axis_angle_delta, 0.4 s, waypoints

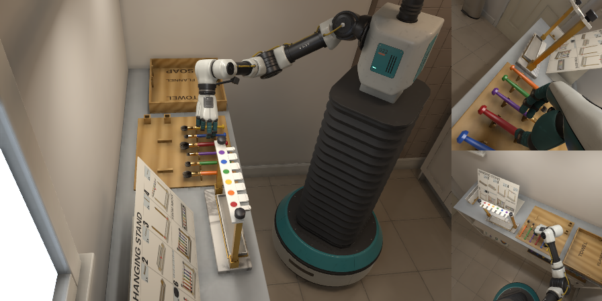R 508 -423 95, 5 -4 -100, 71 70 1, 25, tips 15 27 125, 24 67 125, 6 67 125, -10 40 66, -21 39 59. Base. Camera 1378 243 1016, -61 -41 -68, -60 80 6

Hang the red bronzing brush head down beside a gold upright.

position: 0.0 -0.1 -2.3; rotation: -0.20 0.76 -0.62 0.9; gripper: 2.4; thumb: 0.0 0.0 0.0; middle: 0.0 0.0 0.1; ring: 0.0 0.0 0.0; little: 0.0 0.0 0.0
base: 0.0 0.0 0.0
